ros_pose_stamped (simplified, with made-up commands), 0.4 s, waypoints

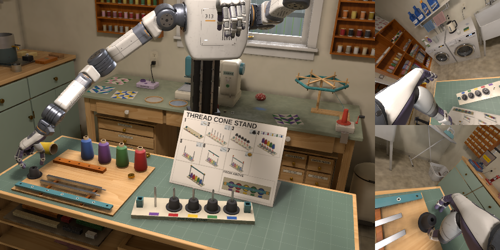R 309 -797 66, 0 0 -100, 17 -99 0, 52, tips 15 13 124, 24 81 125, 7 80 125, -10 40 66, -22 39 60. L 557 -96 634, 0 0 -100, -100 0 0, 96, tips 15 12 123, 21 -106 124, 4 -106 125, -13 -107 122, -28 -104 102. Base. Camera 1739 -423 840, -90 16 -40, 17 99 2
right_pose: {position: {x: 0.3090, y: -0.7968, z: 0.0662}, orientation: {x: -0.996, y: -0.085, z: -0.002, w: 0.001}}
right_gripper: {position: 0.0523}
right_thumb: {thumb_x: 0.0153, thumb_y: 0.0132, thumb_z: 0.1242}
right_index: {index_x: 0.0242, index_y: 0.0807, index_z: 0.1251}
right_middle: {middle_x: 0.0066, middle_y: 0.0804, middle_z: 0.1249}
right_ring: {ring_x: -0.0098, ring_y: 0.0400, ring_z: 0.0657}
right_little: {little_x: -0.0215, little_y: 0.0394, little_z: 0.0596}
left_pose: {position: {x: 0.5574, y: -0.0959, z: 0.6344}, orientation: {x: 0.707, y: -0.707, z: 0.000, w: 0.001}}
left_gripper: {position: 0.0960}
left_thumb: {thumb_x: 0.0151, thumb_y: 0.0120, thumb_z: 0.1231}
left_index: {index_x: 0.0211, index_y: -0.1057, index_z: 0.1242}
left_middle: {middle_x: 0.0040, middle_y: -0.1062, middle_z: 0.1253}
left_ring: {ring_x: -0.0125, ring_y: -0.1069, ring_z: 0.1216}
left_little: {little_x: -0.0281, little_y: -0.1044, little_z: 0.1022}
base: {forward: 0.0000, left: 0.0000, turn_left: 0.000}

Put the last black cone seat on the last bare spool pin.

right_pose: {position: {x: 0.3098, y: -0.7971, z: 0.0424}, orientation: {x: -0.996, y: -0.085, z: -0.002, w: 0.001}}
right_gripper: {position: 0.0419}
right_thumb: {thumb_x: 0.0153, thumb_y: 0.0182, thumb_z: 0.1242}
right_index: {index_x: 0.0232, index_y: 0.0757, index_z: 0.1251}
right_middle: {middle_x: 0.0066, middle_y: 0.0754, middle_z: 0.1249}
right_ring: {ring_x: -0.0099, ring_y: 0.0402, ring_z: 0.0656}
right_little: {little_x: -0.0211, little_y: 0.0395, little_z: 0.0594}
left_pose: {position: {x: 0.5576, y: -0.0958, z: 0.6343}, orientation: {x: 0.707, y: -0.707, z: 0.000, w: 0.001}}
base: {forward: 0.0000, left: 0.0001, turn_left: 0.000}
